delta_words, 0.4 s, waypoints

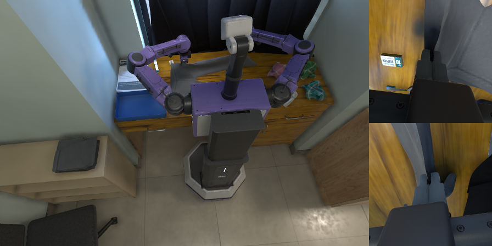R 335 1078 1098, -1 99 17, -8 -17 98, 4. L -49 1078 1030, -2 99 17, 8 17 -98, 4. Base. Camera 1179, -4 88 47, 100 4 0

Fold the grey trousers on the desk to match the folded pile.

R right 0 tipaway 0 open 1 L right 0 tipaway 0 close 4 B492500500
